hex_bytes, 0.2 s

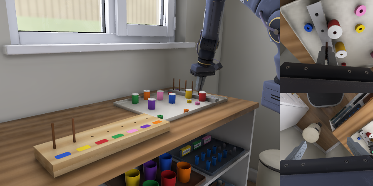R 602 -3 954, 0 100 0, -100 0 -8, 110. L 289 231 1085, -9 97 24, -93 0 -36, 5. Base. Camera 289, 0 23 97, 100 0 0

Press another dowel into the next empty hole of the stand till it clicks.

800800800800800800000800800800800800800FFF800800800
